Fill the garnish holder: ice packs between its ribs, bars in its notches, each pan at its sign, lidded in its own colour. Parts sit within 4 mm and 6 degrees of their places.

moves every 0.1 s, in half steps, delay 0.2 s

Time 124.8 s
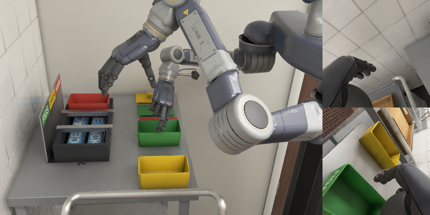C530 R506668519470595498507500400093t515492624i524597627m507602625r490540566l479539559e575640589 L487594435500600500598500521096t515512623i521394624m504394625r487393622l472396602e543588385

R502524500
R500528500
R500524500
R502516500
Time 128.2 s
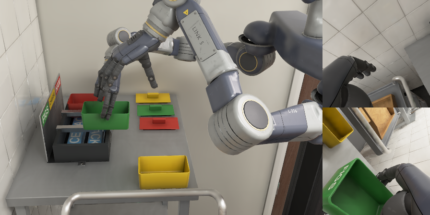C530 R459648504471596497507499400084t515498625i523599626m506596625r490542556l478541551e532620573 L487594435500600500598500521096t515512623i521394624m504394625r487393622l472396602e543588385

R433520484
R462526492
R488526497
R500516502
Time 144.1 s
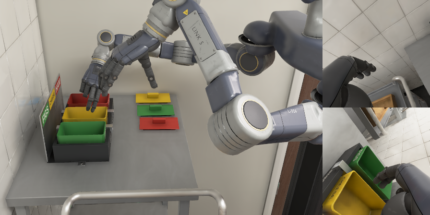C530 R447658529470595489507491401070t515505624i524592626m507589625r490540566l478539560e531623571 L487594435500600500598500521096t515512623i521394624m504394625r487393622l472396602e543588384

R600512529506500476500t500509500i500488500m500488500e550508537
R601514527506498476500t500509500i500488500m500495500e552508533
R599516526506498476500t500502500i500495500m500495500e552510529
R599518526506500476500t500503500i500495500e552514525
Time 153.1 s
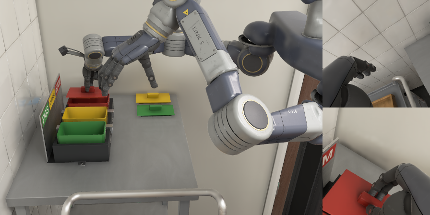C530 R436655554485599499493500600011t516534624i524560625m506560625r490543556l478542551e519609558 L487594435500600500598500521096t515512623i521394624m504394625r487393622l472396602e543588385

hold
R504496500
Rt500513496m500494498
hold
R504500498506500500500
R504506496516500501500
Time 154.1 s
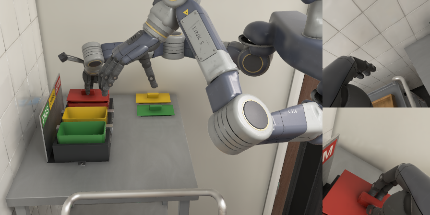C530 R436658554485598508494491599011t515534624i524560625m506560625r490543556l478542551e518610556 L487594435500600500598500521096t515512623i521394624m504394625r487393622l472396602e543588385

R502502494496500500500
R502502498490500499500
R504502504488500499500
R504504506492500501500
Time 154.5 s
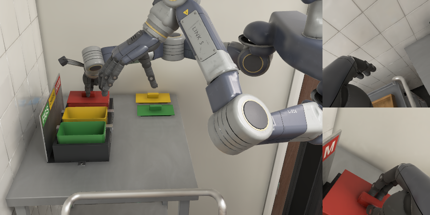C530 R436659553485598508494491599011t515534624i524560625m506560625r490543556l478542551e518611555 L487594435500600500598500521096t515512623i521394624m504394625r487393622l472396602e543588385

R502502504494500502500
R502498500498500500500
hold
R504498498
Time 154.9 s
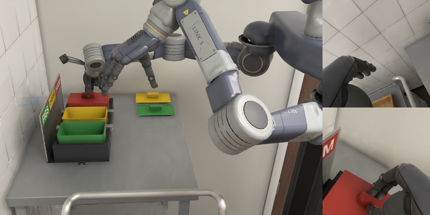C530 R436661554484599501494498600011t515534624i524560625m506560625r490543556l478542551e519612557 L487594435500600500598500521096t515512623i521394624m504394625r487393622l472396602e543588385

hold
Rt500507498i500496499m500496499
Rt499500500i500499500m500499500
Rt500499500i500502500m500502500
Rt500498500i500503500m500503500
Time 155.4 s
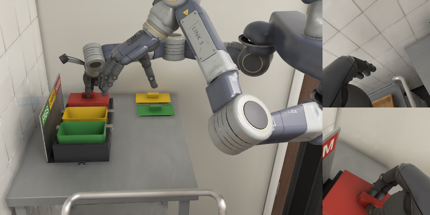C530 R437661554485599502494497600012t515534624i524560625m506560625r490543556l478542551e519612557 L487594435500600500598500521096t515512623i521394624m504394625r487393622l472396602e543588385

R502490498t500497500i500504500m500504500e498486496
R502474498t500493500i500506500m500506500r500499502l500499501e498480496
R512460505t500494500r500498504l501498505
R527452516502500502500r500499503l500499503
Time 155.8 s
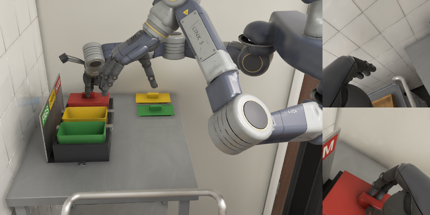C530 R436659554485599502494497600019t515530624i524564626m506564626r490543556l478542551e519611557 L487594435500600500598500520096t515512623i521394624m504394625r487393622l472396602e543588385

R548458531502500504500r500499506l501499505
R569478547502500504500r500499505l501499504
R582496557504500506500r500499505e565504580
R584508560504500506500r500500502l500500502e575510577
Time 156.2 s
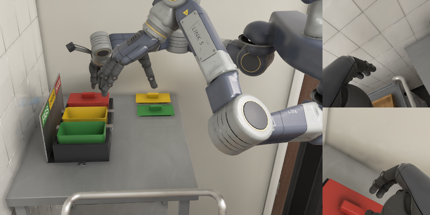C530 R444651559483598503494496600028t514525624i524568626m506568625r490541562l478540556e523607564 L487594435500600500598500520096t515512623i521394624m504394625r487393622l472396602e543588385

R584516558504500504500r500500502l500500501e576512567
R583522555504500504500r500500501l500500501
R583526555504498504500
R581528555504498504500e589522546
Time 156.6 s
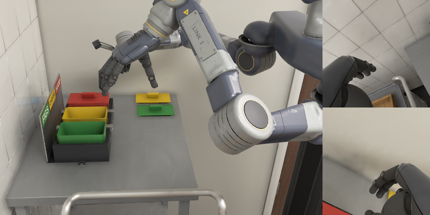C530 R462653573478597506494493600028t514525624i524568626m506568625r490540566l479539559e540609582 L488594435500600500598500521096t515512623i521394624m504394625r487393622l472396602e543588385

R581530553504500504500e590516538
R581534553504500504500e590514530
R579538553504500504500
R577540553504500504500
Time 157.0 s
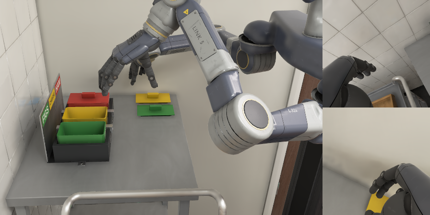C530 R479660586474596508494490599028t514525624i524568626m506568625r490540566l479539559e560614593 L488594435500600500598500520096t515512623i521394624m504394625r487393622l472396602e543588384

R571542549504500504500e590518508
R562544540502500504500
R544542527502500504500
R521536513
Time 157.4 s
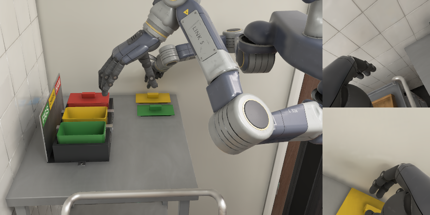C530 R495670598471595511494487599028t514525624i524568626m506568625r490540566l479539559e582618596 L488594435500600500598500520096t515512623i521394624m504394625r487393622l472396602e543588384

R506522502
R502508498
hold
hold
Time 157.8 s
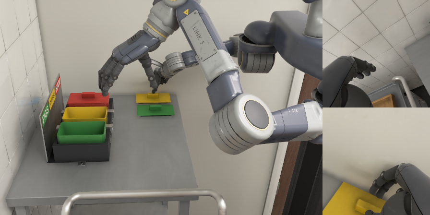C530 R499677600469595511494487599028t514525624i524568626m506568625r490540566l479539559e590623596 L487594435500600500598500521096t515512623i521394624m504394625r487393622l472396602e543588384

R504500502502498500500
R504506504
R502518502
R502528498e492510497
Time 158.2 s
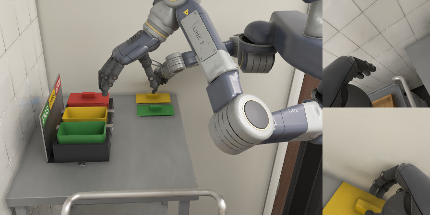C530 R499677601469594512493486599028t514525624i524568626m506568625r490540566l479539559e590623596 L488594435500600500598500521096t515512623i521394624m504394625r487393622l472396602e543588384

R502528498
R502522498
R502512498
hold
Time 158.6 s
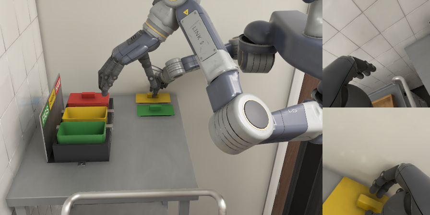C530 R499683601469595511493486599028t514525624i524568626m506568625r490540566l479539559e590625595 L487594435500600500598500521096t515512623i521394624m504394625r487393622l472396602e543588384

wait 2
Rt501505500i500494500m500495500
hold
Rt500505500i500494500m500495500
Rt500504500i500494500m500495500
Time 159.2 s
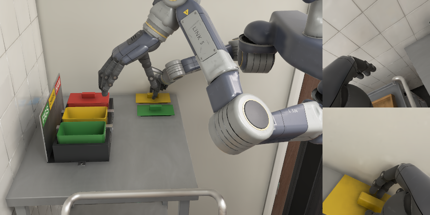C530 R499684601469594511493486599026t515526624i524567626m506567625r490540566l479539559e590626595 L487594435500600500598500521096t515512623i521394624m504394625r487393622l472396602e543588384

Rt500504500i500494500m500495500
Rt500504500i500498500m500494500
Rt500499500m500494500
Rt500504499i499495499m500498499
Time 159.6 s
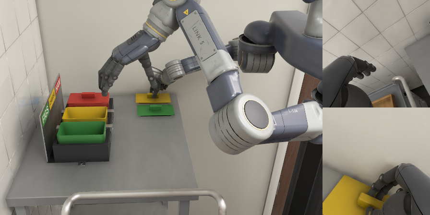C530 R499684601469594511493486599014t515531625i524560626m506560626r490540566l479539559e590626595 L487594435500600500598500521096t515512623i521394624m504394625r487393622l472396602e543588384

Rt501510497i499493498m500497497r500500498l500500499
Rt501517495i498492497m500496497r500500497l501500497
R502490498t501517495i498492497m500494497r500500497
R502474498r500500497l501501497
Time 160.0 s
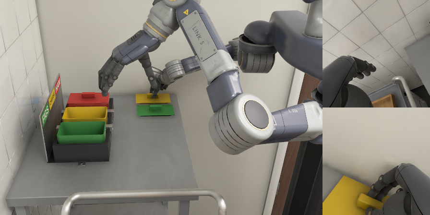C530 R499684601469594511493486599013t515530625i524558626m506558625r490540566l479539559e590626595 L487594435500600500598500521096t515512623i521394624m504394625r487393622l472396602e543588384

R497454492t502516495r500500497e490478505
R487434481500500500500r500500497l500500498e475466508
R474426464r500500497l500500498e455468507
R461430449e434478502
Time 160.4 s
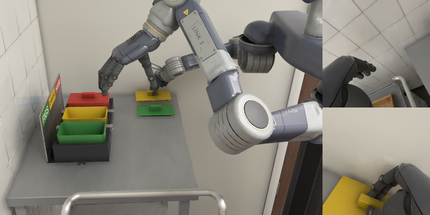C530 R499679600469595511493486599011t514532624i523558626m507558625r490540562l479540556e589624595 L487594435500600500598500521096t515512623i521394624m504394625r487393622l472396602e543588384

R452438437r500501497l500501498e418480497
R446446432498500500500e408480490
R444454430e407482484
R445460426t503515495r499501499l500501498e405486476
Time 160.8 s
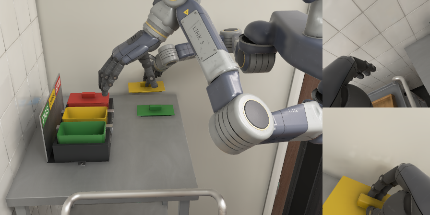C530 R490664590470595511493486599011t514532624i523558626m507558625r490540558l479540553e576618596 L487594435500600500598500521096t515512623i521394624m504394625r487393622l472396602e543588384

R443462424e402486466
R443468424e406488460
R441472424r500502499e409486452
R441474424498500500500e415490446
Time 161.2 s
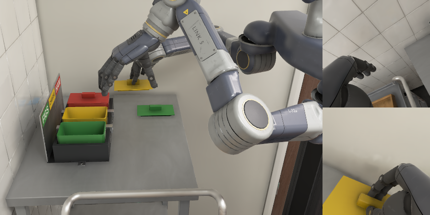C530 R477655574470595511493487599011t515532624i523558626m507558625r490541557l478542551e555614591 L487594435500600500598500520096t515512623i521394624m504394625r487393622l472396602e543588384

R441478424e420490441
R441482422e424490435
R441486420e428488429
R439490420
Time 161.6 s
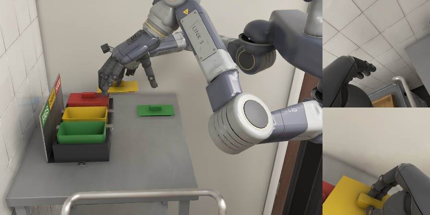C530 R464650557470595510493488599011t515532624i523558626m507558625r490543556l478542551e536611579 L487594435500600500598500520096t515512623i521394624m504394625r487393622l472396602e543588384

R439494422500500502500
R441500422
R448516429
R458530441498498502500e468506432
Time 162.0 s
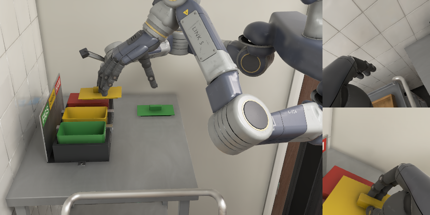C530 R449648539470595510493488599011t515532624i523558626m507558625r490543556l478542551e522609562 L487594435500600500598500521096t515512623i521394624m504394625r487393622l472396602e543588385

R470534462e481508453
R489530483e490516473
R500522496
R504510500
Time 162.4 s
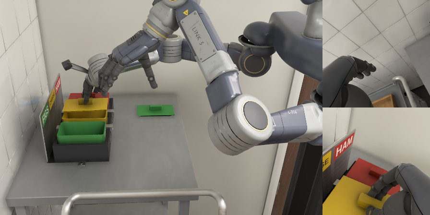C530 R439654526470595509493488599011t515532624i523558626m507558625r490543556l478542551e515611547 L487594435500600500598500521096t515512623i521394624m504394625r487393622l472396602e543588385

R504502500
R502498500500500500500
hold
hold
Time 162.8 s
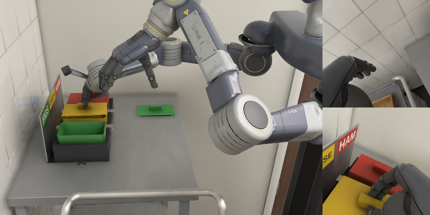C530 R439657526470595509493489599011t515532624i523558626m507558625r490543556l478542551e515613547 L488594435500600500598500520096t515512623i521394624m504394625r487393622l472396602e543588384

R502498500502502500500
R502498502502504500500
R502500502496502500500
R502504502488502499500
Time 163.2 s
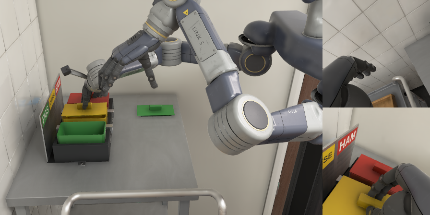C530 R439657526470595509494488599011t515532624i523558626m507558625r490543556l478542551e514613546 L487594435500600500598500521096t515512623i521394624m504394625r487393622l472396602e543588384

R504506502488500499500
R504506502
R504504504
R502502506502500500500
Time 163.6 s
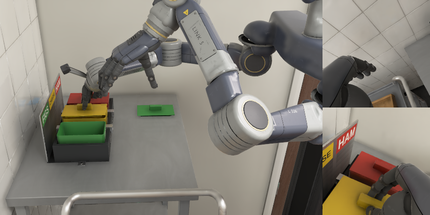C530 R439658526471595504495494600011t515532624i523558626m507558625r490543556l478542551e515614548 L487594435500600500598500521096t515512623i521394624m504394625r487393622l472396602e543588384

R502502502506500500500
R502504496510500501500
R503504492510500501500
R505504492508500501500
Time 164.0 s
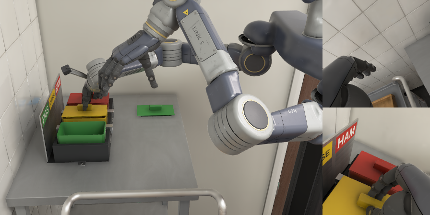C530 R439660527471595505494493600011t515532624i523558626m507558625r490543556l478542551e515615548 L487594435500600500598500521096t515512623i521394624m504394625r487393622l472396602e543588384

hold
hold
hold
hold
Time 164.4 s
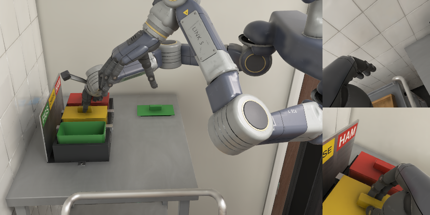C530 R439661526470595511494487599011t515532624i523558626m507558625r490543556l478542551e514615545 L487594435500600500598500521096t515512623i521394624m504394625r487393622l472396602e543588384

hold
R502500500
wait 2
Rt501511497i500494498m499495498
Rt500504499i500498499m500498499
Rt500499500i500501500m500501500
R502496500t500498500i499502500m500502500
R502482500t500497500i499503500m500503500
R506468500t500496500i499504500m500504500
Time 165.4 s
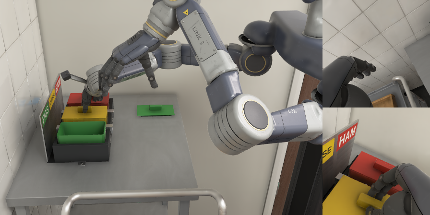C530 R439661527470595511494487599014t515531624i524560626m507560625r490543556l478542551e514615545 L487594435500600500598500521096t515512623i521394624m504394625r487393622l472396602e543588384

R517460511t500494500i500508500m500508500r500498504l500498504
R534462526498502498500t500497500r500499503l500499503e510478533
R555476542496500496500r500498507l501498505
R573492555496500494500r500499504
